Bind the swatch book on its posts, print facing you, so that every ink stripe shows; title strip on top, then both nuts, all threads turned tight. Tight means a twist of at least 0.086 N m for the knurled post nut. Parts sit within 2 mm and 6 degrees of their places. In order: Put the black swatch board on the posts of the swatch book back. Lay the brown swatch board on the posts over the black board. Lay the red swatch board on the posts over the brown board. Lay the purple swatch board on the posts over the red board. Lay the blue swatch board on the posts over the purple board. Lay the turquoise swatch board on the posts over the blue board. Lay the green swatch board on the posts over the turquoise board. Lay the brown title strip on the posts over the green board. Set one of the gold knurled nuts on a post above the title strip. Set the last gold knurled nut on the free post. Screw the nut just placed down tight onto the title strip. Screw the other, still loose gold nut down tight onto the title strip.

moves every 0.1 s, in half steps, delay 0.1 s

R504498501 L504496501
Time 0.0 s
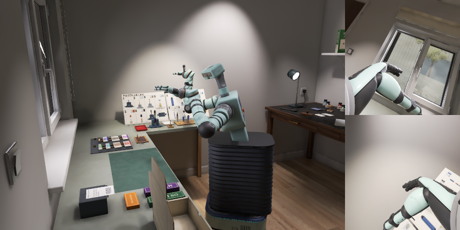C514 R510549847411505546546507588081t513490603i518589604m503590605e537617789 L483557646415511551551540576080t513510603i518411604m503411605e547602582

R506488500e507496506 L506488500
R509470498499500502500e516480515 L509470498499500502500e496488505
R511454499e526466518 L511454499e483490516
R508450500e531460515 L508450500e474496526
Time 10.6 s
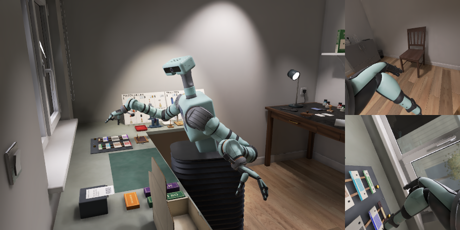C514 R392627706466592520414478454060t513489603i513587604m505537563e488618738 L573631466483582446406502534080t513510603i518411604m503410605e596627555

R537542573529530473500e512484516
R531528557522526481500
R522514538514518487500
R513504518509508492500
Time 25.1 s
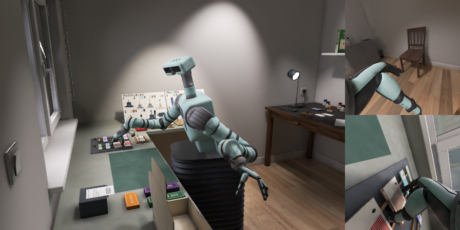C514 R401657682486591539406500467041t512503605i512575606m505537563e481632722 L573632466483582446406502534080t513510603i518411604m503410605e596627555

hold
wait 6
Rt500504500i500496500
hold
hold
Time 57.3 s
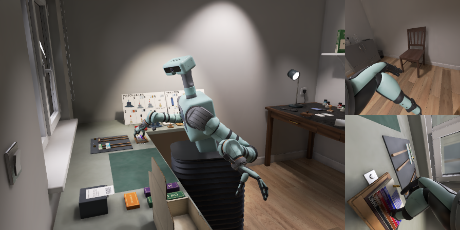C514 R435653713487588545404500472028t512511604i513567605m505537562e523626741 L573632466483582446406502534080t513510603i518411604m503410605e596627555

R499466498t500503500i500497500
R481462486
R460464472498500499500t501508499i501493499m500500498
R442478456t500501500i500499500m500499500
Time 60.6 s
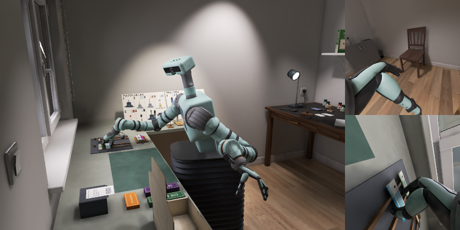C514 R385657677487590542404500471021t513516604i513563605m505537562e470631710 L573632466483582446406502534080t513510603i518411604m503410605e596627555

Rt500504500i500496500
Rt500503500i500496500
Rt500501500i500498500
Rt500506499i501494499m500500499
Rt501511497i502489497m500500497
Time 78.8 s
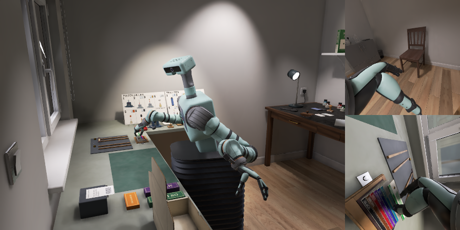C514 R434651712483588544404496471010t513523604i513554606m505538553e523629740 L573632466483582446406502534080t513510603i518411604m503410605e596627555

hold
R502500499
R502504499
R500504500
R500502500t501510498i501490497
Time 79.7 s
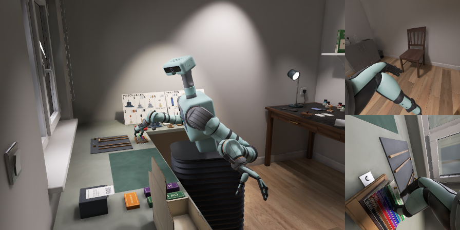C514 R434652712483588544404497471013t513521604i513555606m505538553e523629739 L573632466483582446406502534080t513510603i518411604m503410605e596627555

Rt500498500i500502500
Rt500495500i500506500m500500501
Rt500496500i500505500m500499505
Rt500498500m500499506
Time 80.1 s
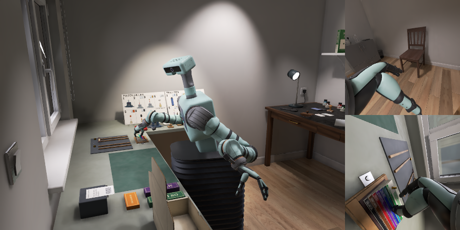C514 R434652712483588544404497471016t513519604i513558606m505538553e523629739 L573632466483582446406502534080t513510603i518411604m503410605e596627555

Rm500499506
Rm500500504
Rm500500503
hold
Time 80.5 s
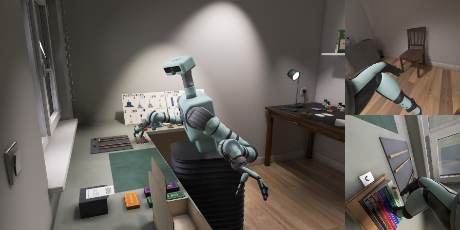C514 R434652712483588544404497471019t512517604i513562606m505536561e523629739 L573632466483582446406502534080t513510603i518411604m503410605e596627555

Ri500499500
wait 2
R500482500
R496468501t500503500i500497499
R471468498t500502500i500496499
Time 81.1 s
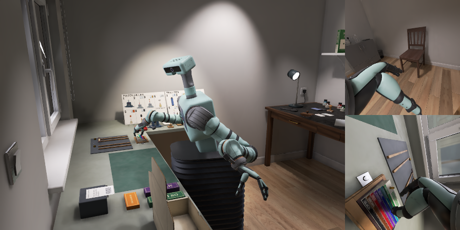C514 R434650712483588544404496471019t512517604i513561606m505536562e523629740 L573632466483582446406502534080t513510603i518411604m503410605e596627555

R442474498t501506499i501492498m500500499
R421484498t501500500i500501500m500500501
R409494499501500498500t500504500i500497500m499500500
R403498497t499500501i499502501m500500501e414506473
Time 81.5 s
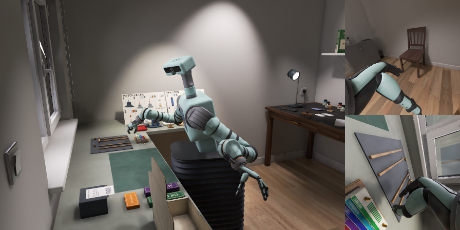C514 R420646712484588544404497471013t513521604i513557605m505536562e510627740 L573632466483582446406502534080t513510603i518411604m503410605e596627555

R403498497502498501500t500503500i500498500
R405498498t500499500i500501500
R405496498i500501500
R406498496500500500500
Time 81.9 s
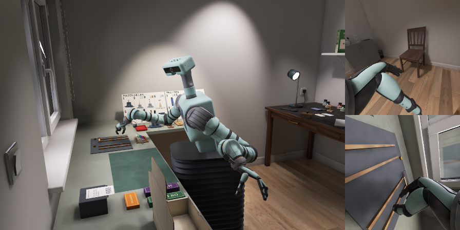C514 R398646712485588545404499470012t513522604i513556605m506536562e491627733 L573632466483582446406502534080t513510603i518411604m503410605e596627555

R405498498502500501500
R405500498
R409502497
R422504496
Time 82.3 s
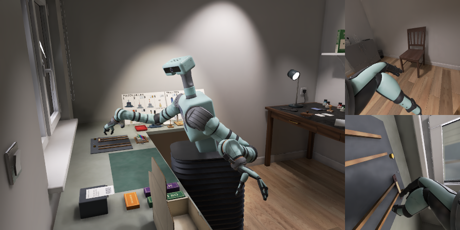C514 R374647711486588546404500471014t513521604i513557605m506536562e470622721 L573632466483582446406502534080t513510603i518411604m503410605e596627555

R436508498502500501500
R452510499
R470508497
R486502498
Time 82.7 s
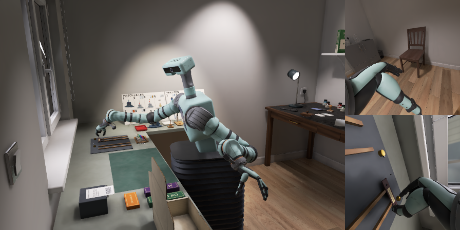C514 R363649711487588546404501471014t513521604i513557605m506536562e462618714 L573632466483582446406502534080t513510603i518411604m503410605e596627555

hold
R502498501
hold
R500500500
R497510497
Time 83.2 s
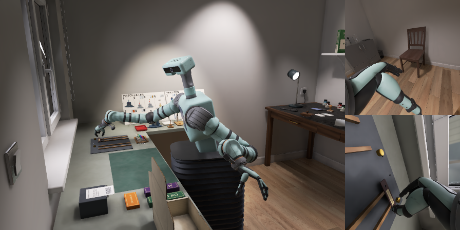C514 R362649711486587546404500471014t513521604i513557605m506536562e461618713 L573632466483582446406502534080t513510603i518411604m503410605e596627555

R495518496
R495524496
R497526497500498500500
R501520498
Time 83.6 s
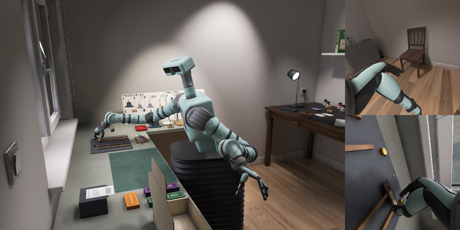C514 R360654710486587546404500471014t513521604i513557605m506536562e460618711 L573632466483582446406502534080t513510603i518411604m503410605e596627555

R502510501
hold
hold
hold
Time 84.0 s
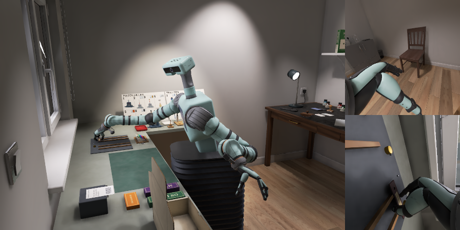C514 R360657710486588546405500470014t513521604i513557605m506536562e460619710 L573632466483582446406502534080t513510603i518411604m503410605e596627555

hold
Rt500503500i500498500
Rt500505500i500496500
Rt500505500
Rt500504500i500496500
Rt500504500i500496500
Rt500501500i500499500
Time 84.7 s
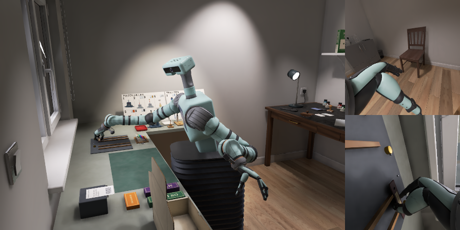C514 R360657710486588546405500470007t513525605i513554605m506536562e460619710 L573632466483582446406502534080t513510603i518411604m503410605e596627555

Rt501506498i501494498m500500499
Rt501511496i502489496m500500497
R502494501t501513496i502488496
R502486501t501513496i502488496m500500497
R502476499m500500497
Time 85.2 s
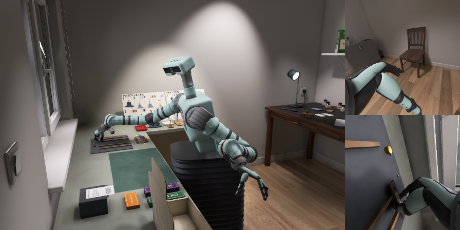C514 R360657710486588546405500470005t513527604i513552605m506536560e460619710 L573632466483582446406502534080t513510603i518411604m503410605e596627555

R506460500
R516446501m500500497
R549446502
R582456503
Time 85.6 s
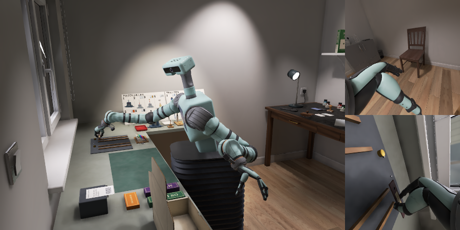C514 R363648710485588546405500470005t513527604i514552605m506536556e463619715 L573632466483582446406502534080t513510603i518411604m503410605e596627555

R601474504m500500498
R607490504
R610498503
R610500503m500501498
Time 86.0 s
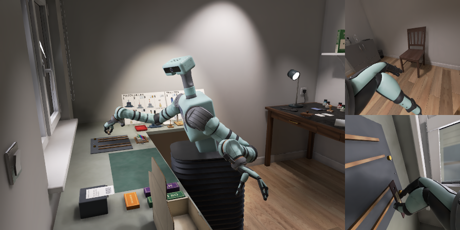C514 R382643711485587546405499470005t513527604i514552605m506537555e475624725 L573632466483582446406502534080t513510603i518411604m503410605e596627555

R609500504
R609500504
R610500503
R608500502
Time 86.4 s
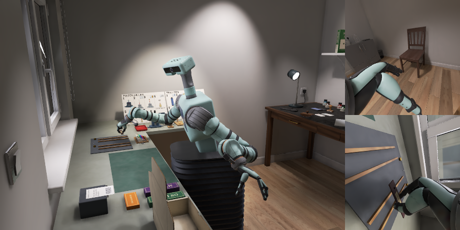C514 R409643711484587546405499470005t513527604i514552605m506537553e499627737 L573632466483582446406502534080t513510603i518411604m503410605e596627555

R599500504
R589502503501502498500
R568512501
R545520503
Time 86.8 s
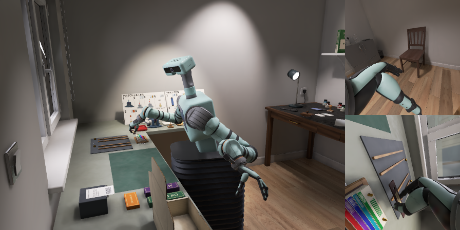C514 R427644712485587546405499470005t513527604i514552605m506537553e512627741 L573632466483582446406502534080t513510603i518411604m503410605e596627555

R525520501
R508516500
hold
hold
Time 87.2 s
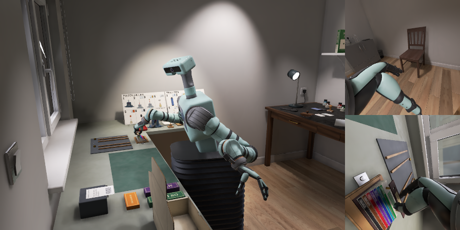C514 R434648712485587546405500470005t513527604i514552605m506537553e519628741 L573632466483582446406502534080t513510603i518411604m503410605e596627555

R502498501
hold
hold
R500502500498502506500t503512496
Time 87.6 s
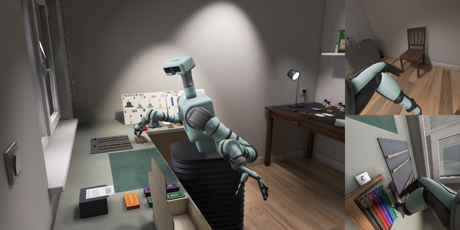C514 R434649712486587546404500470005t513527604i514552605m506537553e520628741 L573632466483582446406502534080t513510603i518411604m503410605e596627555

R500504500499504512500
R502502501499504510500
R502502499
R502502499
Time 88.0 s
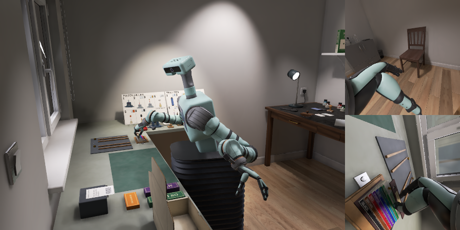C514 R434650712482587546404494473005t514527604i514552605m506537553e523630739 L573632466483582446406502534080t513510603i518411604m503410605e596627555

R500502500
R500502500
hold
hold
R500496500
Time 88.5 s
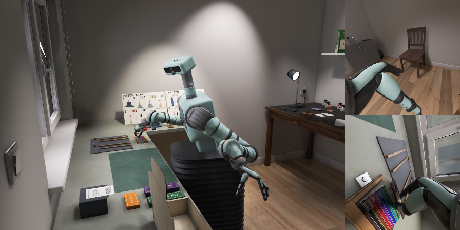C514 R434650712481587546404494473005t514527604i514552605m506537553e523630739 L574632466482582446406502534080t513510603i518411604m503410605e596627555

R500492500
hold
hold
R502496501t500512496
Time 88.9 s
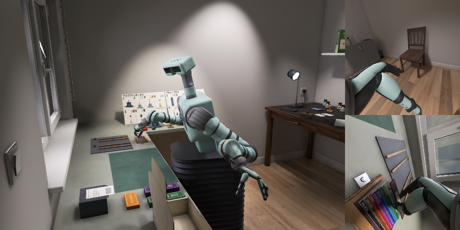C514 R434650712482587546404494473005t515527604i514552605m506537553e523630739 L573632466483582446406502534080t513510603i518411604m503410605e596627555

hold
R502496501500498500500
R500496500503492497500
R500496500506488495500
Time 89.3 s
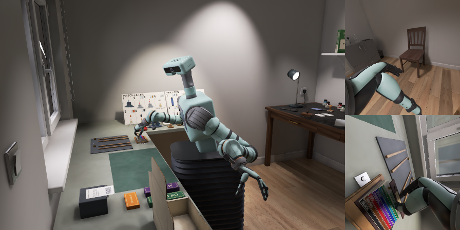C514 R434650712481587546404495471005t514527604i514552605m506537553e523630739 L573632466483582446406502534080t513510603i518411604m503410605e596627555

R502498501503490497500
R502500501
R500502500
R500502500
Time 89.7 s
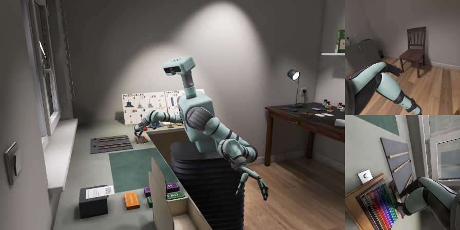C514 R434650713480586547406497466005t514527604i514552605m506537553e523627741 L573632466483582446406502534080t513510603i518411604m503410605e596627555

hold
hold
R502504501
R502506501t500509497i501491497
Rt500503499i500497499
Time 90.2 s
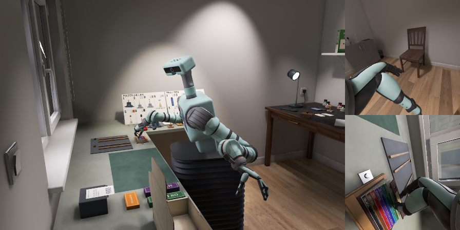C514 R434651713480586547406497466005t514527604i514552605m506537553e523628741 L573632466483582446406502534080t513510603i518411604m503410605e596627555

R501498498t500499500i500501500
Rt500499500i500501500
Rt500498500i500502500
R502498501t500498500i500502500
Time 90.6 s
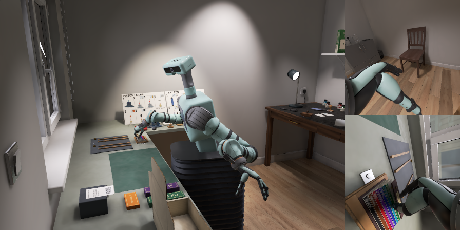C514 R434651712480586547406497466008t514525604i513554605m506537553e523628740 L573632466483582446406502534080t513510603i518411604m503410605e596627555

Rt500498500
Rt500497500m500499502
Ri500501500m500500505
Ri500502500m500500506
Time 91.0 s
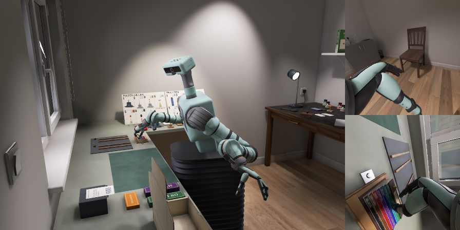C514 R434652713480586547406497466011t513523604i513556605m506537554e523628740 L573632466483582446406502534080t513510603i518411604m503410605e596627555

Rt499498500m500500505
Rm500500505
Ri499500500
hold
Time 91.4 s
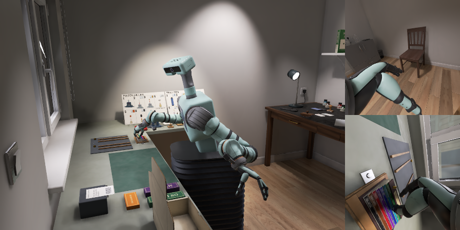C514 R434652713480586547406497466014t513521604i513558605m506537560e523628740 L573632466483582446406502534080t513510603i518411604m503410605e596627555

hold
R500482500
R494466500i500501500
R468468501502500501500
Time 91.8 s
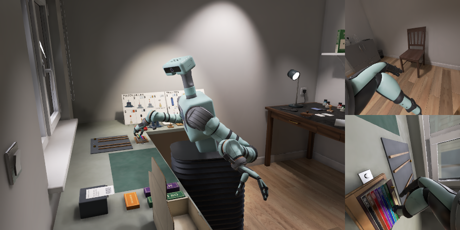C514 R433649713480586547406497466014t513520604i512558605m506537562e523628741 L573632466483582446406502534080t513510603i518411604m503410605e596627555

R443476504502498501500
R421486506502496501500
R408496507502496501500
R406498508504496501500
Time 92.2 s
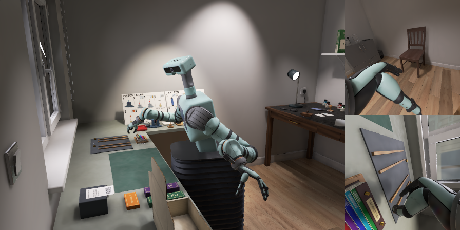C514 R419646714480586548407498464015t513520604i513559605m506537562e511626741 L573632466483582446406502534080t513510603i518411604m503410605e596627555

R406496508504496501500
R407496506501494502500e429500471
R407498506501494502500
R406498508503496503500
